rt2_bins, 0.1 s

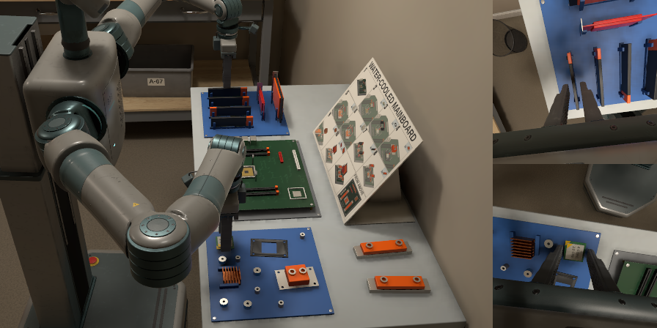R 422 -265 883, -1 0 -100, -11 99 0, 50. L 403 424 923, 0 0 -100, 11 -99 0, 23. Base. Camera 444 -1229 1863, 2 79 -61, 100 0 4

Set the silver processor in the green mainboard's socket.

0 128 128 128 128 128 128 155 128 128 128 128 128 128 209 128 128 128
